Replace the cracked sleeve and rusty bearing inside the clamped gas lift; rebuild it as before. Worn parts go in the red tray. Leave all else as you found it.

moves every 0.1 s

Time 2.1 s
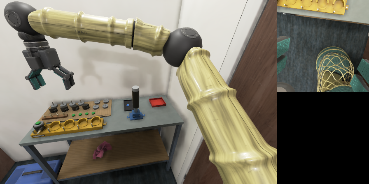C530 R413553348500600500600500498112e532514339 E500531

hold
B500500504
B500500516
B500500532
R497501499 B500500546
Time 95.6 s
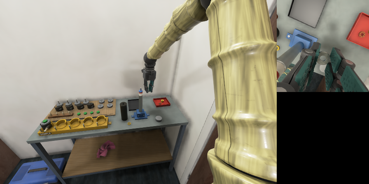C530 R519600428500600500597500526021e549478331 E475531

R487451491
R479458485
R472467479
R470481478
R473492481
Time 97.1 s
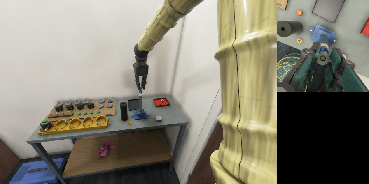C530 R504586414500600500597500525021e542468316 E475531

R500503500
hold
hold
R499500499
R499501499
R500508500
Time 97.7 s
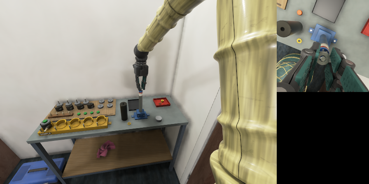C530 R503586413500600500597500525021e541468317 E475531

R500514500
R500511500
hold
hold
hold
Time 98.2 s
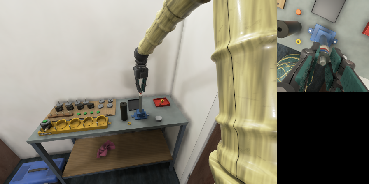C530 R503590414500600500597500525021e541469318 E475531

R500500500500499500519
hold
hold
R499500500
R499498500
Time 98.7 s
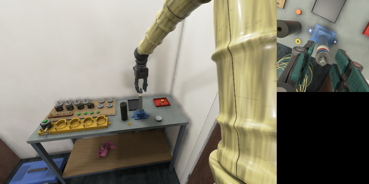C530 R503591414500600500596500526040e541469318 E475531

R500486500
R499474499500501499536
R493473497
R483481496500500500500
R468494493
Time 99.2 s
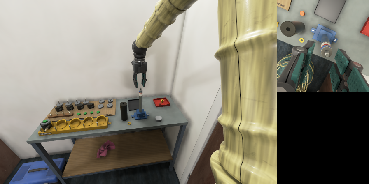C530 R501581413500600500597500525040e540466314 E475531

R456506490e476502501
R451517488
R454526489
R464538491
R474546494
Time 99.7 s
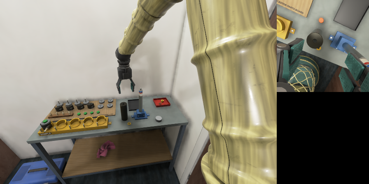C530 R477592408501600500597499526076e524470317 E475531

R485545496
R493537498
R497520499
hold
R500499499
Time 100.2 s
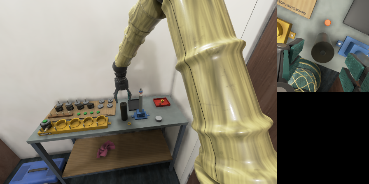C530 R472607407500600500597500526076e518475323 E475531

hold
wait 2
R500500500
hold
hold
R500514500500500500496
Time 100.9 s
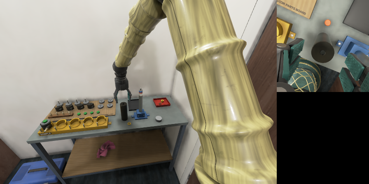C530 R472607407500600500597500526076e518475323 E475531

R500527500
R500529500
R500522500
R501511499
R500503499
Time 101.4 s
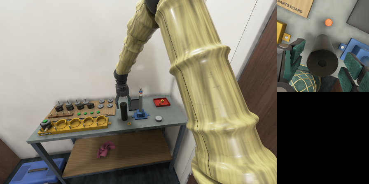C530 R473619407500600500597500526072e515480329 E475531

hold
hold
R500500500500500500466
hold
hold
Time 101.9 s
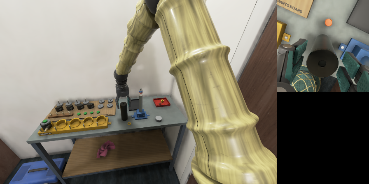C530 R473619407500600500597500526066e515480329 E475531

R500499500
hold
hold
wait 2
R500485500
R501470500
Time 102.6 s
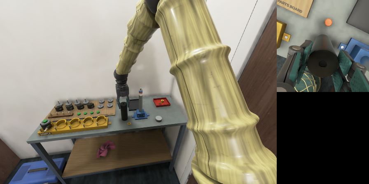C530 R473619406500600500597500526048e516479328 E475531

R506457501
R510451501
R513449503
R514449504
R514449504
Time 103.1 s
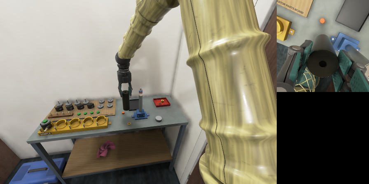C530 R478593408500600500597500526048e524470317 E475531

R514450503
R514450503
R515450503e519490485
R515450504e519491486
R517451504
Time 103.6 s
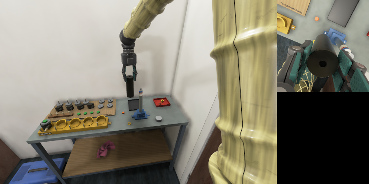C530 R486566410500600500597500526048e534464308 E475531

R522454505
R527461506
R529474507
R527488507
R520503505
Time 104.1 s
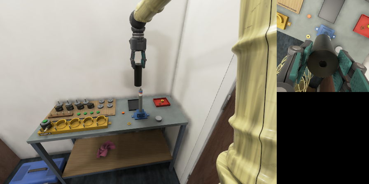C530 R500549413500600500597500526048e543462304 E475531

R512513502
R505518500
R501517500
R499510500
hold
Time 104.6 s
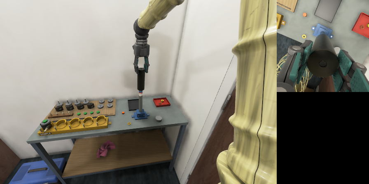C530 R504557414500600500597500526048e545463307 E475531

hold
hold
R500498499
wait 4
R499499498
R499500498
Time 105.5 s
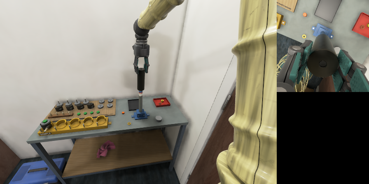C530 R504557413500600500597500526048e545463306 E475531

R500502499
R500504500
R500505500
R499504499
hold
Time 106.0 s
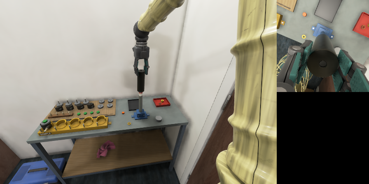C530 R503560413500600500597500526048e545463307 E475531

R500499499
hold
hold
R499502499500500499500
R499507499
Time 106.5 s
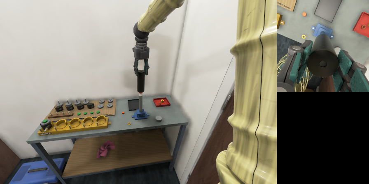C530 R503561413500600500597500526048e544463307 E475531

R500512500
R500515500
R500513500
R500510499
R499507499
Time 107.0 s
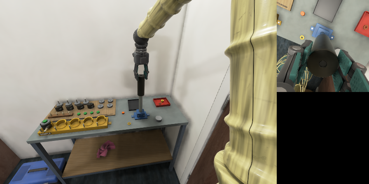C530 R504569413501600500597499526048e543464310 E475531

R499505499
R500502499
hold
hold
hold
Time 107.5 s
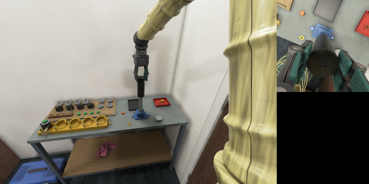C530 R504571413501600500597499526048e543464310 E475531

R499513500
R499529500
R500538501
R500536500e499509516
R500525499
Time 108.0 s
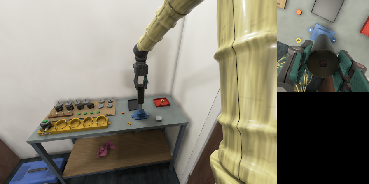C530 R504588414501600500597499526048e542468317 E475531

R500513499
R499505499
R499504499
hold
hold
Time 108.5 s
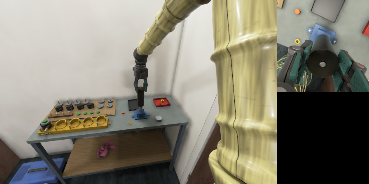C530 R503591414501600500597499526048e541469319 E475531

R500498499
hold
R500499500
R500504500
R500509499
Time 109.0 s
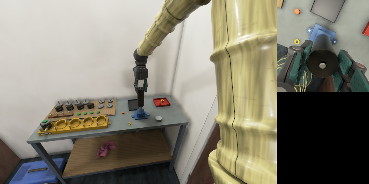C530 R504593414501600500597499526048e541470320 E475531

R500507499
hold
hold
R500500499500500500524
hold
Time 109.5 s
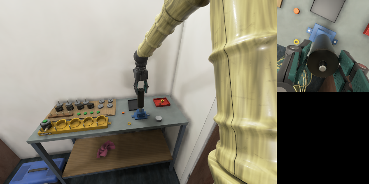C530 R504594413501600500597499526062e541470320 E475531

hold
R499500500
R499495500
R500485500
R500477499
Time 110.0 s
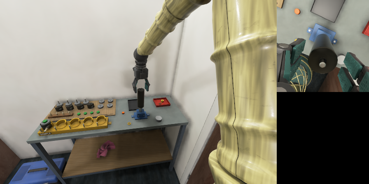C530 R504590413501600500597499526072e541469319 E475531

R500474499
R496476498500500500472
R491479496
R480488490
R467499482
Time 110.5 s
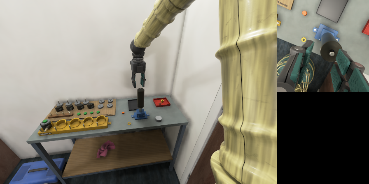C530 R497580410501600500597499526044e540466313 E475531

R459512478
R458521476
R467532478
R479542482
R490549487
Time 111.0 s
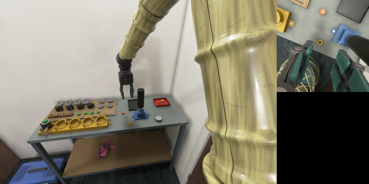C530 R481594400501600500597499526044e526467313 E475531

R498552490500500501500
R502553491
R504552492
R504552493
R504553492
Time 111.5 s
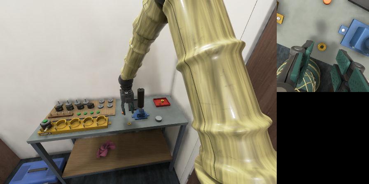C530 R481626395501600500597499525044e519476324 E475531

R503549492
R502540494
R502527496
R501511498
hold
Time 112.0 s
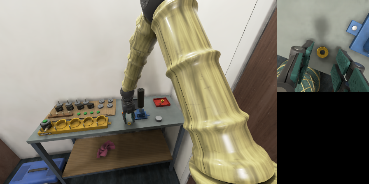C530 R482642393501600500597499526044e514484333 E475531

R500498499
hold
R500506500500500501496
R500515500
R500519500
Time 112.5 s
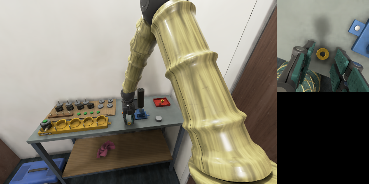C530 R482646393500600500597500526040e514486335 E475531

R499517500
R499511500
hold
R501501500500500500472
hold
